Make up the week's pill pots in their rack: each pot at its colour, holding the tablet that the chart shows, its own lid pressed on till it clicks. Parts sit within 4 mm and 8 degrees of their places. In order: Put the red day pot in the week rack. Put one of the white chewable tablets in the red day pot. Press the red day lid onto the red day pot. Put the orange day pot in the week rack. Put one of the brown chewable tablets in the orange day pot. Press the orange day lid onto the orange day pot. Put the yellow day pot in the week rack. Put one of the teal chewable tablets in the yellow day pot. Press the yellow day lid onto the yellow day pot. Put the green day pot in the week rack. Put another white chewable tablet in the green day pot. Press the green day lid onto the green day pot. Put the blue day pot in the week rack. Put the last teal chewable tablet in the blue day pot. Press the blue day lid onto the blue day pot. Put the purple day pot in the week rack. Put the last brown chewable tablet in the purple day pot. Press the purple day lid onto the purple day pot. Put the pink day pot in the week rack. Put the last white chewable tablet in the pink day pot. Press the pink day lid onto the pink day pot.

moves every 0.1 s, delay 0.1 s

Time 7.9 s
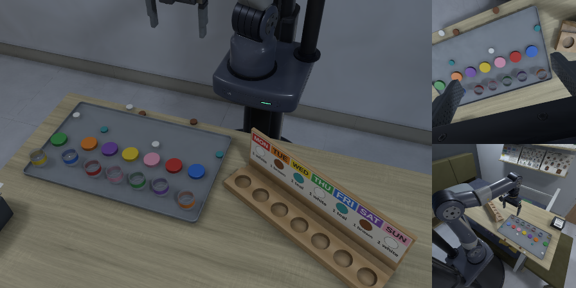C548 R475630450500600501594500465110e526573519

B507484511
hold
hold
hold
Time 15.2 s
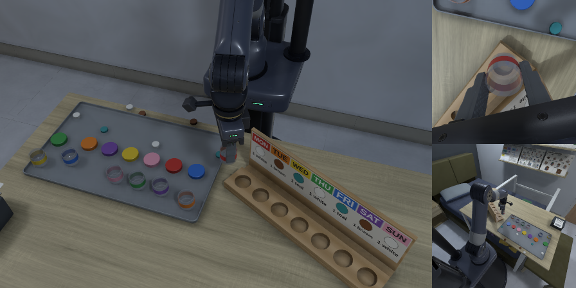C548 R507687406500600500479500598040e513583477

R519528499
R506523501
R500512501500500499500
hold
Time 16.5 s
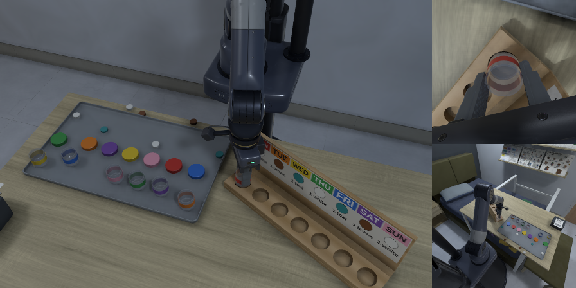C548 R515708404500600500477500597040e517590465

R499505501
R500501501
hold
hold
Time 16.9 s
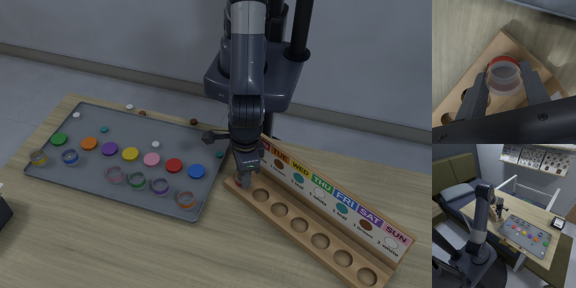C548 R514710404500600500477500597040e517591464

R500500501500500500515
R500500501500500500505
hold
hold
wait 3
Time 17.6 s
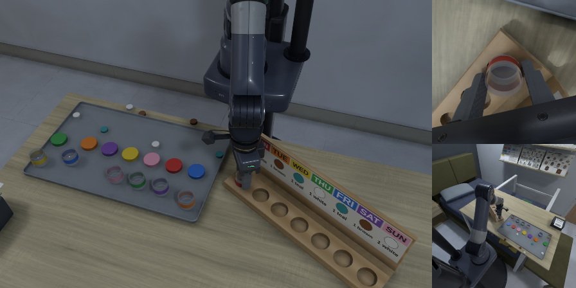C548 R515710404500600500477500597045e517591464

hold
hold
hold
R498500501
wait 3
R500485501
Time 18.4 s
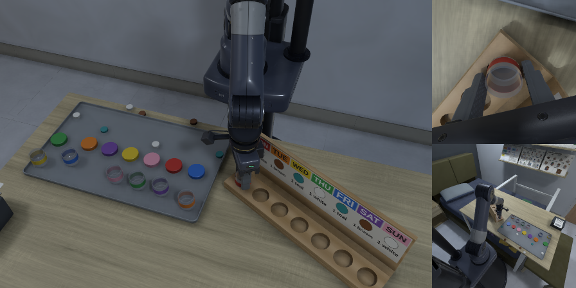C548 R514710405500600500477500597045e516591464

R497470502
R487463507500502500500
R475466514500504500500
R463473521500506500500
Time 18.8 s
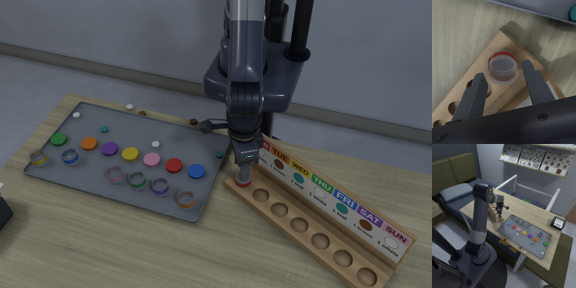C548 R512700406500600500479500598045e516586470

R455481525500507500495
R451487527500507500500
R451492527500506500500
R451495527500506501500
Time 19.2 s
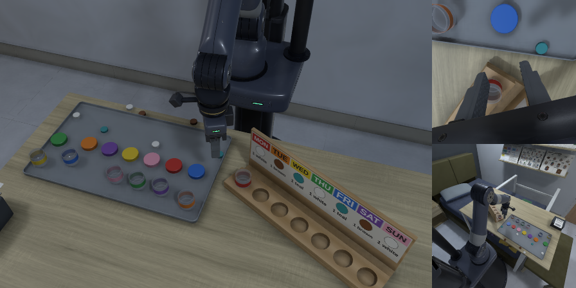C548 R491691417501600499489501599040e508580484

R451496527501507501500
R450498527501507501500
R450499527500507500500
R451500527500507500500
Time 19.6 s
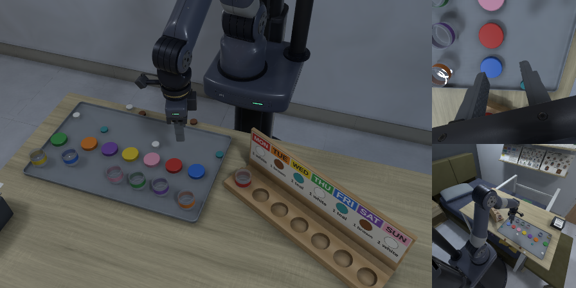C548 R472689427500600500498500600040e503579488

R450501527500507501500
R450501527501506501500
R450501526501506501500
R450502527500507501500
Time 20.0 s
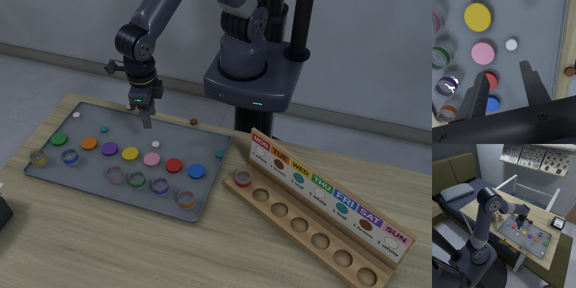C548 R451689439501600500508500600040e495580491

R450502527500507501500
R450502527500507501500
R451503526500507501500
R451505526501507500500
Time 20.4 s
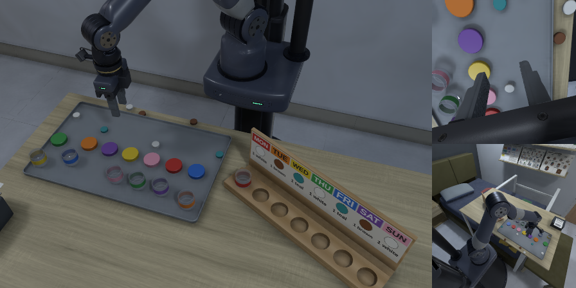C548 R429690451500600499519501598040e485583493

R451507526501506500500
R451510526500506501500
R452513526500506501500
R456519523500505501500
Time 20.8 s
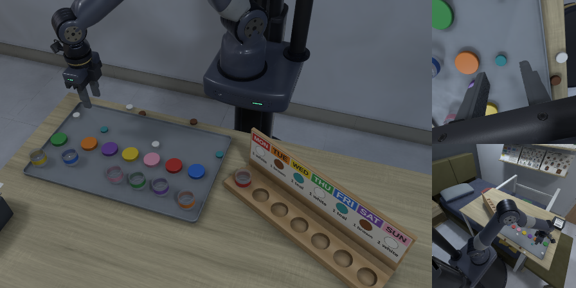C548 R408693462500600500528500596040e472589495

R463524520
R476525513
R488521506
R496512502
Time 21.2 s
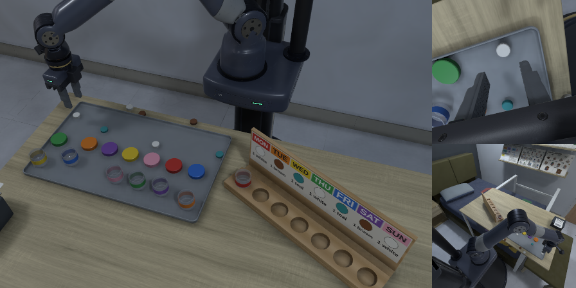C548 R392703471500600500532500595040e459598496

hold
hold
hold
hold
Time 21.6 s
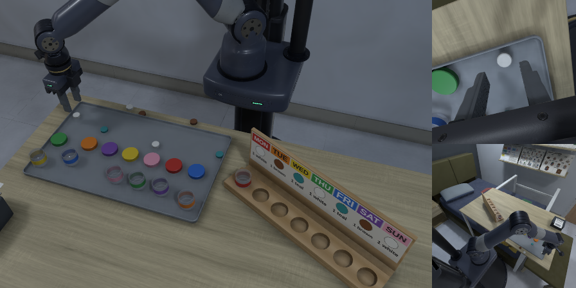C548 R391706471500600500532500595040e457600496

hold
R502499500
R502499499
hold
hold
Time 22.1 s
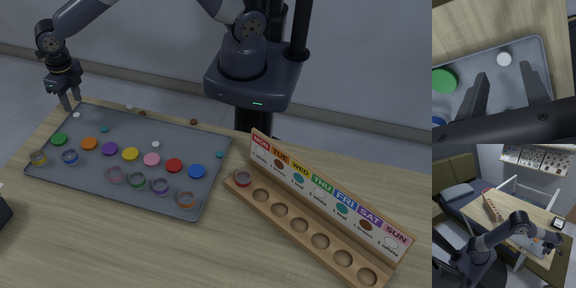C548 R391706471500600500532500595040e458600496

hold
R500509501
R499518502
R499521503
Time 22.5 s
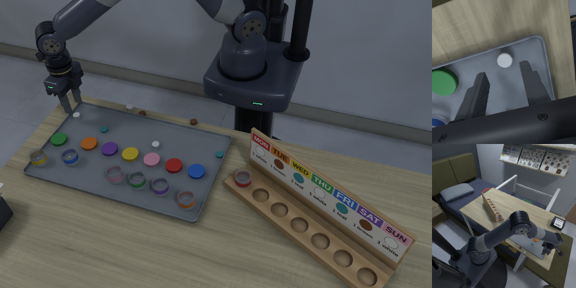C548 R391710471500600500532500595040e456602495

R499519502
R500514501
R500509501500500500478
R501504501
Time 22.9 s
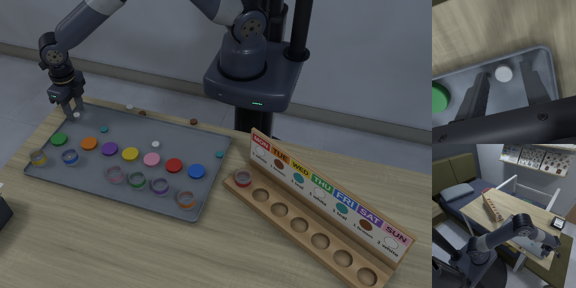C548 R391717472500600500532500595036e453605494

R501501500
R501500500
hold
hold
R501490500
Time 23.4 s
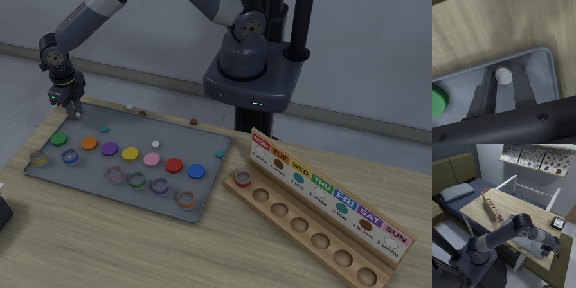C548 R391717472500600500532500595021e453605494

R501480500
R500476500
R500478500
R501486500
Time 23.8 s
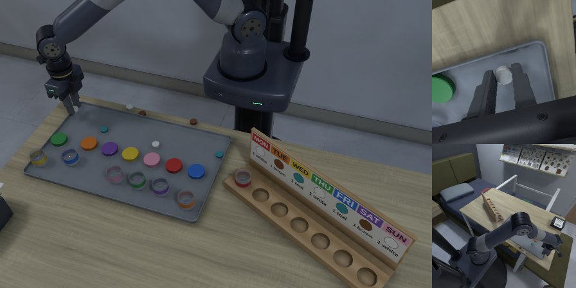C548 R391710472500600500532500595021e455602495

R501495501
hold
hold
R508486496500499500500
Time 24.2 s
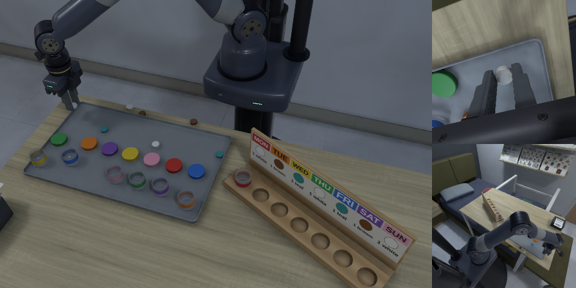C548 R391707472500600500532500595021e457601496

R517474491500497500500
R529471485500495500500
R540476480500494500500
R546481476500494500500
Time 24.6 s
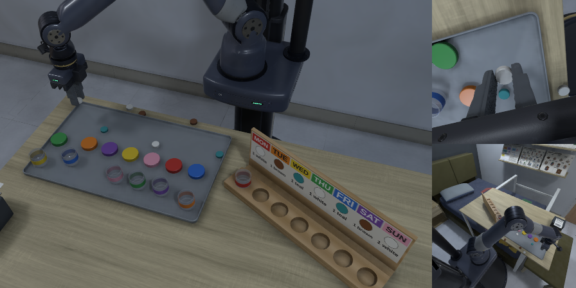C548 R400698467500600500527500596021e464594496

R549485475500493500500
R549489474500493499500
R549491474500493499500
R550493474500493499500
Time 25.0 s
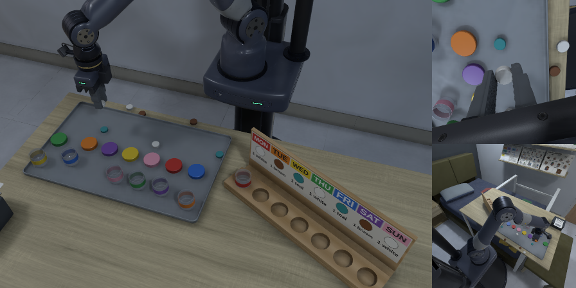C548 R420692455500600500517500599021e478586494

R549495475500493500500
R549496474500494500500
R549496474500494499500
R549496474499493499500
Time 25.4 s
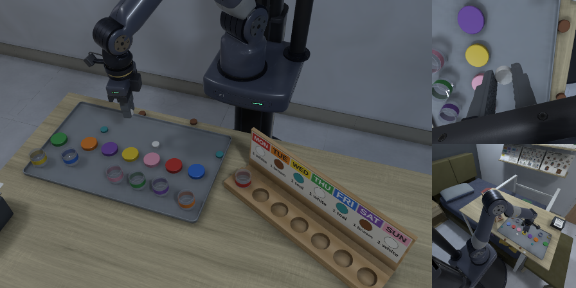C548 R442690444499600501507500600021e490581492

R550497474499493499500
R549497474500493499500
R548497474500493499500
R549498473499493499500
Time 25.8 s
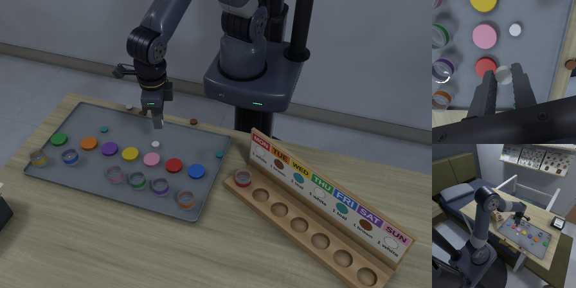C548 R466688431500600500495499600021e501579489

R550498474499493499500
R550499474500493500500
R549501473500494500500
R548504473500494499500
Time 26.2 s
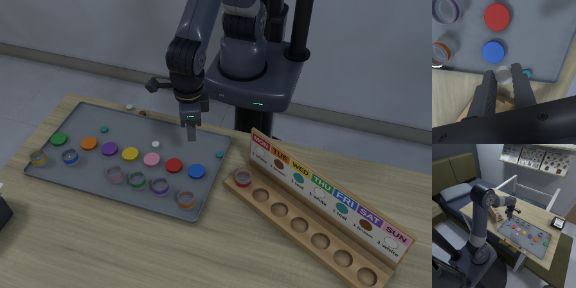C548 R485688421499600500486499599021e506579487

R548506474500493499500
R547510474499494499500
R544516476499496499500
R535524481
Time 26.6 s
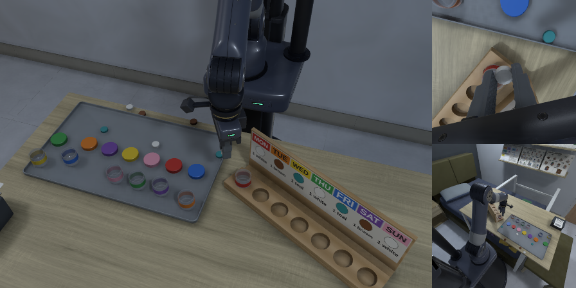C548 R508693408499600500477500597021e514583476

R524531487
R511528494
R503521499
R499510501
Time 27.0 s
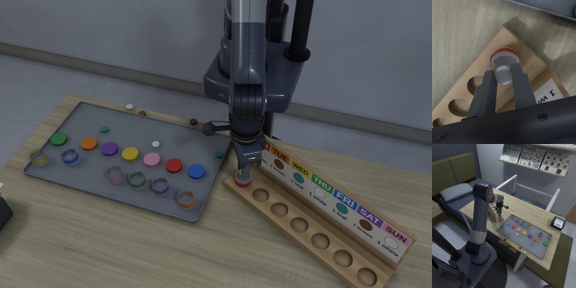C548 R515704404500600500477500597021e517588468

R499503501
hold
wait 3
R499499502
R498499502
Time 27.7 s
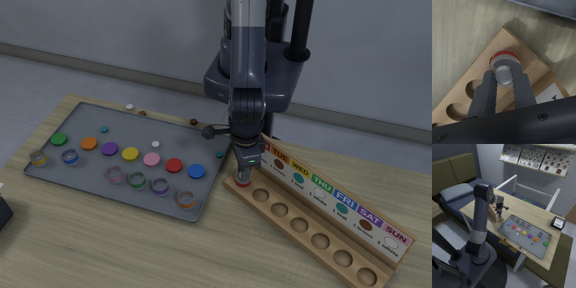C548 R515705404500600500477500597021e517589467

hold
hold
hold
R500500501500500500507
hold
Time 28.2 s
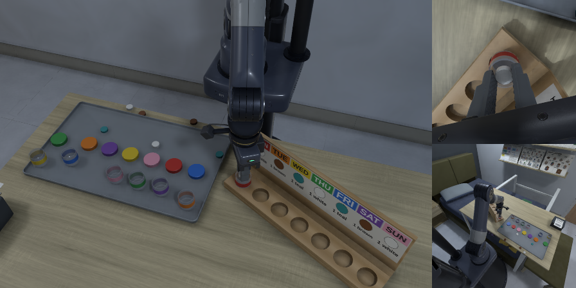C548 R514705404500600500477500597021e516589467

hold
hold
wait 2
R498486501
R494474503
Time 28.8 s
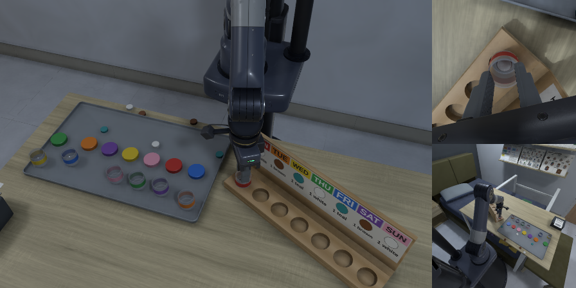C548 R514705404500600500477500597028e516589467

R482469508
R470471512
R461479515
R457488517500500500536
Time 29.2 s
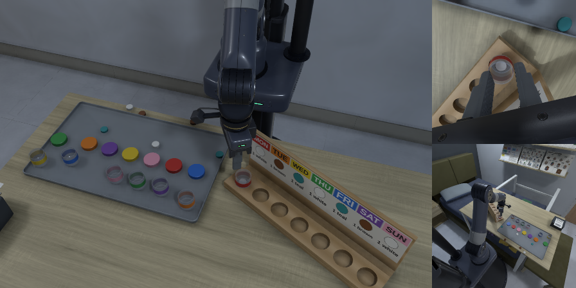C548 R507694407500600500477500597028e514584475

R455497518
R454503518
R455510518
R457515517
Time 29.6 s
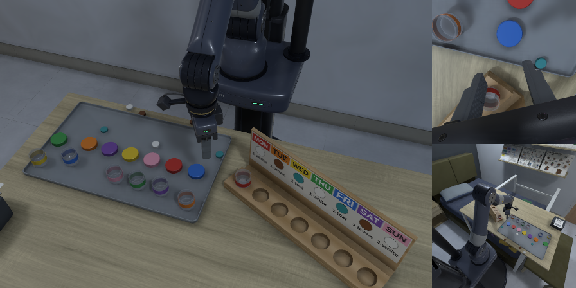C548 R488691414501600500477501597051e507582480

R463522515
R469527512
R480525508
R490519504500500501500
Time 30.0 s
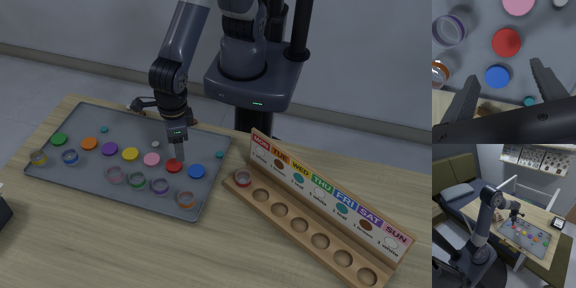C548 R470702421501600500477500597064e497586476

R497511502
hold
hold
hold
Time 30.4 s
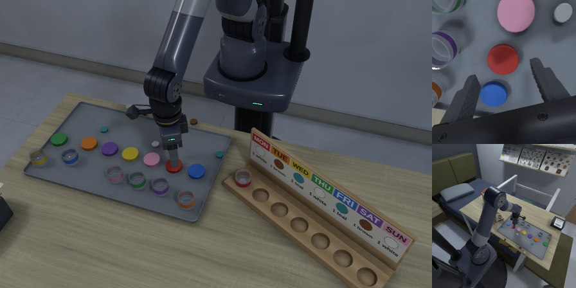C548 R469706422500600500477500597064e496587475

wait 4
R500509500
R500518500
R500521500
R499519500
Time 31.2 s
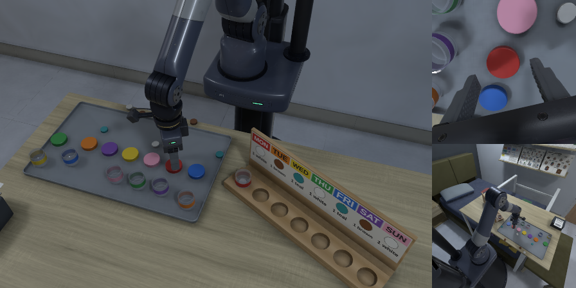C548 R469711421500600500477500597064e494590471

R499515500
R500509501500500500473
R500504501
R500502501
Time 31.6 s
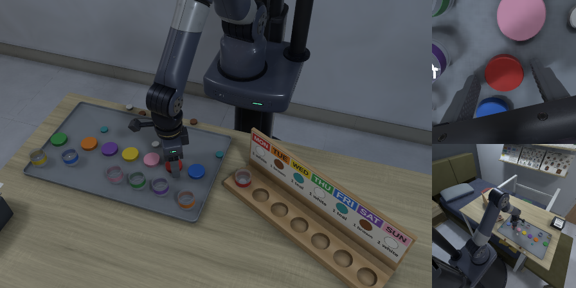C548 R469717421500600500477500597062e493592469

hold
hold
hold
hold
R500490501
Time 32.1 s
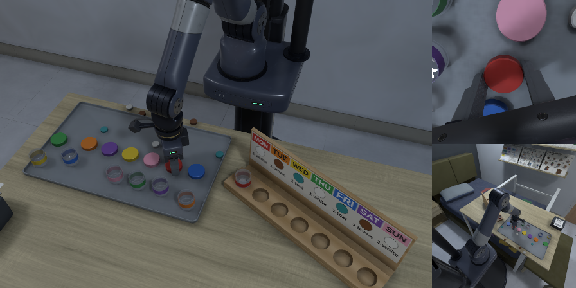C548 R469717421500600500477500597045e493592468

R500480501
R500476501
R500478500
R500486500
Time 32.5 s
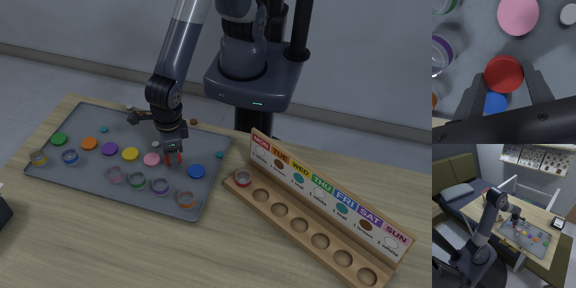C548 R469710421500600500477500597045e495589472

hold
hold
hold
R505487499
R511474497
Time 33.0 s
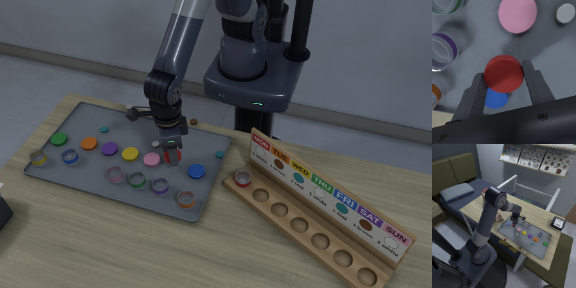C548 R469707421500600500477500597045e496588474

R522468493
R532470489
R540475486
R543480485
